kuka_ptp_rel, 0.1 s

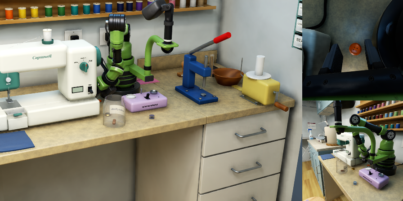R joints -61 63 141 109 -33 -133, 123 49 40, 19 -61 -77, -95 -31 0, 47. Camera 904 1867 781, -46 -81 -36, -88 48 4

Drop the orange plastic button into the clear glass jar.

PTP_REL {A1 0.73, A2 1.78, A3 -0.09, A4 -3.61, A5 -0.37, A6 3.60}
